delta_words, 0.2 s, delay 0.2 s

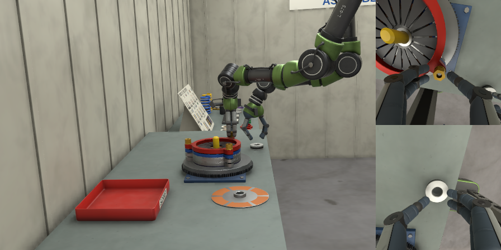R 279 459 1886, 9 100 1, 99 -9 13, 33, tips 0 -26 145, 12 25 147, -12 25 147. L 152 390 1696, -1 100 -9, 6 9 99, 34, tips 0 26 146, 12 -25 146, -12 -25 147. Base. Camera 519, -1 20 98, 100 6 0

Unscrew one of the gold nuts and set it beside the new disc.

R right 0 open 1t500500500i500500500m500500500 L up 1 away 1 cw 64 tipright 1 open 1t500501500i500500500m500500500 B500500500
